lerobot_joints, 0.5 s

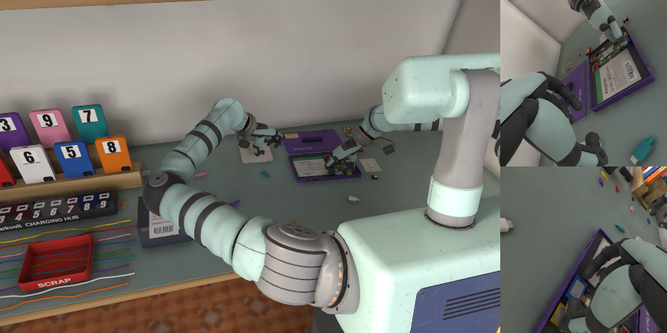R joints 96 60 -81 99 125 -54 -20, 539 -74 12, 0 -1 -100, 9 100 -1, 18, tips 15 18 91, 15 59 92, 5 38 54. L joints 80 59 -51 86 128 -69 -20, 611 125 72, 4 -17 -98, -25 95 -18, 19, tips 14 -17 90, 14 -62 91, 6 -37 62. Torso joints 126. Base. Camera -170 377 683, 75 -19 -63, -23 -97 1
{"right_j1.pos": 95.6, "right_j2.pos": 59.7, "right_j3.pos": -80.9, "right_j4.pos": 99.1, "right_j5.pos": 125.3, "right_j6.pos": -54.2, "right_j7.pos": -20.2, "right_grip.pos": 22, "right_thumb_x.pos": 14.6, "right_thumb_y.pos": 18.2, "right_thumb_z.pos": 90.8, "right_index_x.pos": 14.7, "right_index_y.pos": 59.0, "right_index_z.pos": 91.7, "right_middle_x.pos": 5.5, "right_middle_y.pos": 37.8, "right_middle_z.pos": 53.9, "left_j1.pos": 80.0, "left_j2.pos": 59.2, "left_j3.pos": -50.7, "left_j4.pos": 86.4, "left_j5.pos": 128.3, "left_j6.pos": -69.3, "left_j7.pos": -20.1, "left_grip.pos": 24, "left_thumb_x.pos": 13.6, "left_thumb_y.pos": -17.5, "left_thumb_z.pos": 90.3, "left_index_x.pos": 13.9, "left_index_y.pos": -62.1, "left_index_z.pos": 91.3, "left_middle_x.pos": 5.5, "left_middle_y.pos": -36.5, "left_middle_z.pos": 61.8, "t1.pos": 126.4, "forward.pos": 0.0, "left.pos": 0.0, "turn_left.pos": 0.0}

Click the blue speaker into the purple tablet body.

{"right_j1.pos": 95.4, "right_j2.pos": 59.8, "right_j3.pos": -80.4, "right_j4.pos": 99.0, "right_j5.pos": 125.7, "right_j6.pos": -54.4, "right_j7.pos": -21.0, "right_grip.pos": 20, "right_thumb_x.pos": 14.0, "right_thumb_y.pos": 20.2, "right_thumb_z.pos": 90.8, "right_index_x.pos": 13.9, "right_index_y.pos": 58.7, "right_index_z.pos": 91.7, "right_middle_x.pos": 5.5, "right_middle_y.pos": 36.7, "right_middle_z.pos": 61.5, "left_j1.pos": 80.0, "left_j2.pos": 59.2, "left_j3.pos": -50.7, "left_j4.pos": 86.4, "left_j5.pos": 128.3, "left_j6.pos": -69.3, "left_j7.pos": -20.1, "left_grip.pos": 24, "left_thumb_x.pos": 13.8, "left_thumb_y.pos": -17.5, "left_thumb_z.pos": 90.8, "left_index_x.pos": 13.9, "left_index_y.pos": -62.3, "left_index_z.pos": 91.3, "left_middle_x.pos": 5.5, "left_middle_y.pos": -36.6, "left_middle_z.pos": 62.0, "t1.pos": 126.5, "forward.pos": 0.0, "left.pos": 0.2, "turn_left.pos": 0.0}
